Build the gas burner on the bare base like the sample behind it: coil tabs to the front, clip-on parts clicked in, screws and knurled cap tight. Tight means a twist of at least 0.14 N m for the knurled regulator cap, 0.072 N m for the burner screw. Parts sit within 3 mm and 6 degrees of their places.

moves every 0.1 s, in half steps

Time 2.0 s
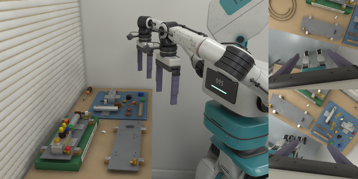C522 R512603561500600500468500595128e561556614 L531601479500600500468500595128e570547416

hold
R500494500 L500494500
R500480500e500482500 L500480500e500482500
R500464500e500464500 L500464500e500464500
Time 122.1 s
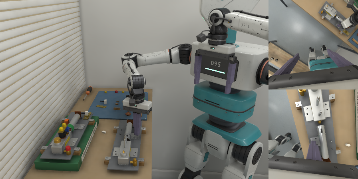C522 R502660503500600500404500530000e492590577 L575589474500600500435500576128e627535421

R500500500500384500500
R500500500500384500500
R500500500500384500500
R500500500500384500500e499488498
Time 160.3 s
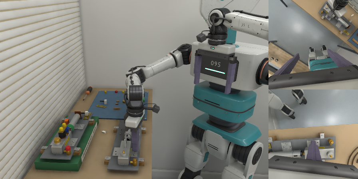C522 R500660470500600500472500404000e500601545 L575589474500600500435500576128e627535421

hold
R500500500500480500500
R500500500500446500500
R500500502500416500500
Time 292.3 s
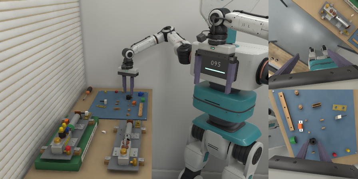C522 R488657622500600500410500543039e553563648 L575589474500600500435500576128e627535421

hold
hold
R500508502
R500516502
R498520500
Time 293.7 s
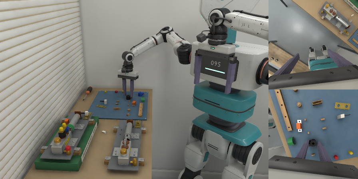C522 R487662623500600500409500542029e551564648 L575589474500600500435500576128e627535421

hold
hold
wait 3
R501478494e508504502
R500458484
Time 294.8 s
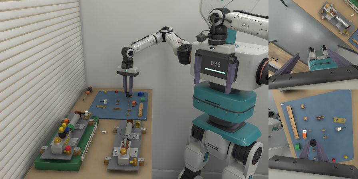C522 R488651606499600500408499539028e548564647 L575589474500600500435500576128e627535421

R502472371499492498500
R500474370499492498500e414538471
R501476369498490500500
R501478369500490500500
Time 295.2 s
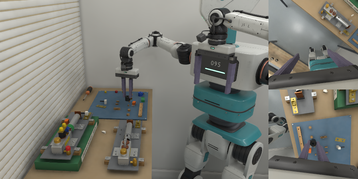C522 R488645578500600500406500533028e529571640 L575589474500600500435500576128e627535421

R501480369500490500500
R501480369498490500500
R501480369498490500500
R501480369498490500500
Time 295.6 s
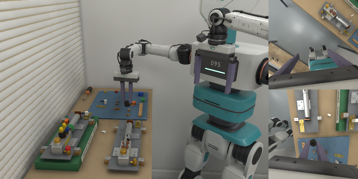C522 R488640549501600500403500526028e507582621 L575589474500600500435500576128e627535421

R501478367500490502500e428524380
R503480367500490502500e440516371
R501480367498490501500e455512370
R501480367498490500500e468504367
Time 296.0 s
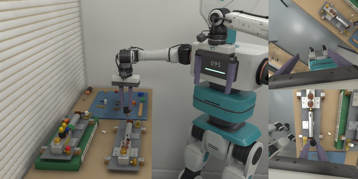C522 R488636520500600501402500519028e494586593 L575589474500600500435500576128e627535421

R501480367498490500500e479480372
R503484369498490501500e491472374
R501486369498490501500
R501488369498490501500
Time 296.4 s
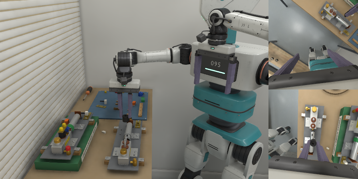C522 R489632492501600501401501512028e492582564 L575589474500600500435500576128e627536421

R501494383498492501500
R501502402
R499512428498496501500
R497518454
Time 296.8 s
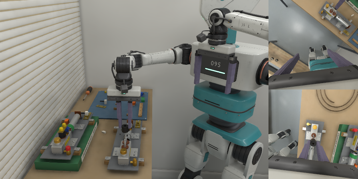C522 R489632470500600501400500507028e497580543 L575589474500600500435500576128e627535421

R497522477
R499520494
R500514500
hold
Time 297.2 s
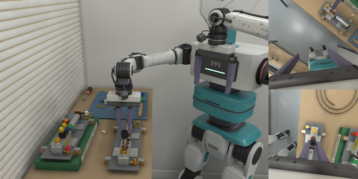C522 R489636468500600500400500507028e498582541 L575589474500600500435500576128e627536421

R500502500
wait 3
R500500500
hold
hold
R500504500
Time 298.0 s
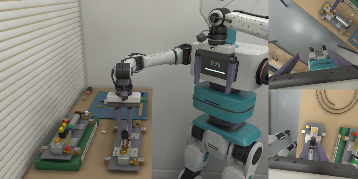C522 R489636467500600500400500507028e498582541 L575589474500600500435500576128e627536421

R500510500500498500500
R500510502
R500508502
R500508500
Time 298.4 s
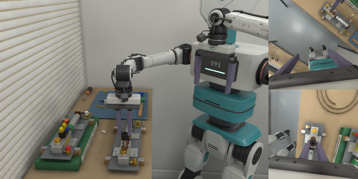C522 R489639468500600500400500506028e498583541 L575589474500600500435500576128e627536421

R500510500
R500510500
R500510500
R500508500
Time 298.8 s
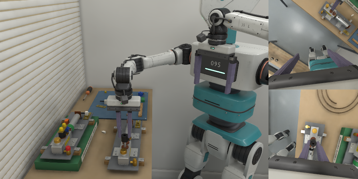C522 R489641468500600500400500506028e498584541 L575589474500600500435500576128e627536421

R500506500
hold
hold
R500500500
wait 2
R500506500
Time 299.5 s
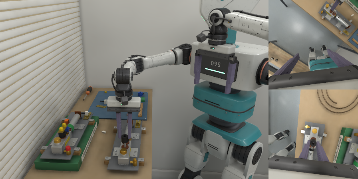C522 R489641468500600500400500506028e498585541 L575589474500600500435500576128e627536421

R500516500
R500522500
R500524500
R500520500
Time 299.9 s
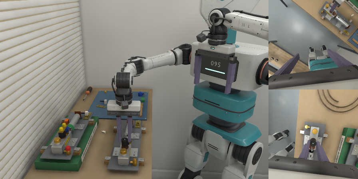C522 R489646468500600500400500506028e498587542 L575589474500600500435500576128e627536421

R500514500
R500510500
R500506500
R500502500e499496504
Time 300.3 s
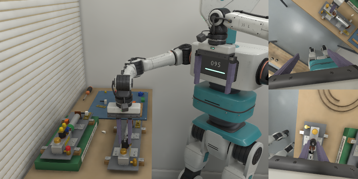C522 R489648468500600500400500506028e498588542 L575589474500600500435500576128e627536421

Re498490500
hold
hold
R500500500500500500516
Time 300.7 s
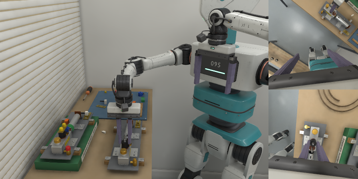C522 R489648468500600500400500506028e498587542 L575589474500600500435500576128e627536421

hold
hold
hold
hold
hold
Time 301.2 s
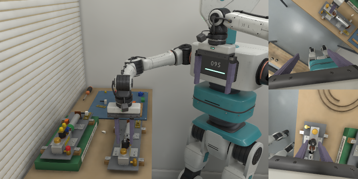C522 R489648468500600500400500506044e498587542 L575589474500600500435500576128e627536421

R500478502
R502458511
R506458545500498500500
R509470584500496500500
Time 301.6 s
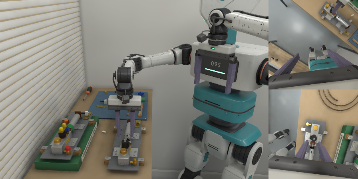C522 R490641474500600500400500505044e496585546 L575589474500600500435500576128e627536421

R512484614500496500500
R514494629500494498500
R515500633502494499500
R515504635502494499500
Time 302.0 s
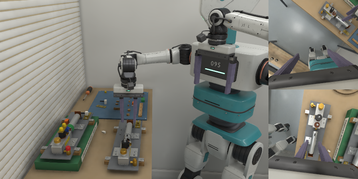C522 R493639501499600499400499501044e491586572 L575589474500600500435500576128e627536421

R517506636502492499500
R517508636502492499500e524488633
R517508636500492498500
R515508635500492498500
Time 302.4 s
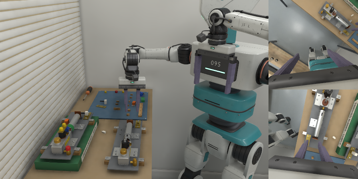C522 R496641530499600499400499495044e496585602 L575589474500600500435500576128e627535421

R515510633503492497500
R515510633502492499500
R515508633502492499500
R515508633502492499500
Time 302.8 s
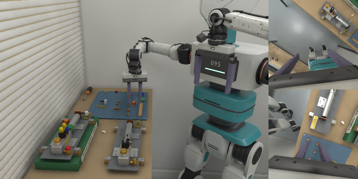C522 R499643559500600500401500489044e514578630 L575589474500600500435500576128e627535421

R515508633500492498500e628456592
R515508633500492500500e638462576
R515508633502494500500
R515510633502494500500
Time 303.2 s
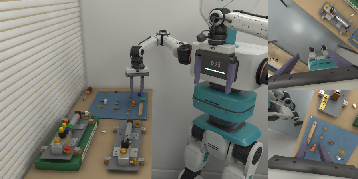C522 R502645588500600499401500483044e544569647 L575589474500600500435500576128e627536421

R513510633502492500500
R513512633502492500500e612486512
R514514631502492499500
R514518629502494499500
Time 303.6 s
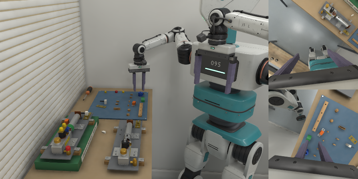C522 R505648617500600500402500478044e569565650 L575589474500600500435500576128e627535421

R512520614502494500500
R510522595
R506524567502496500500e525510500
R504526544
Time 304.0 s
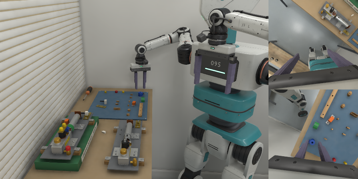C522 R507653635500600500403500475044e578565650 L575589474500600500435500576128e627535421

R501524521
R501518506
R500512500
R498506500
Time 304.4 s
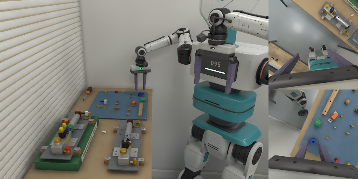C522 R508656637500600500403500475044e578566650 L575589474500600500435500576128e627535421

hold
hold
hold
R500510498500496500496
R500518498498494500500
